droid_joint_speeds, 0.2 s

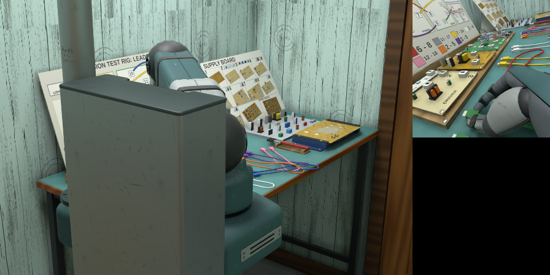R joints -54 72 96 -52 68, 409 550 18, -10 82 -56, 99 12 0, 1, tips 16 36 125, 16 59 125, 6 44 72. Torso joints 694. Base. Camera -634 -568 698, 73 61 -31, 64 -77 0

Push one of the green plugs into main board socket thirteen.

[0.00, -0.25, 0.18, 0.07, 0.00, 1.00, -0.001, -0.017, 0.011, -0.003, 0.015, 0.010, 0.000, 0.001, -0.012, 0.000, 0.000, 0.000, 0.00]
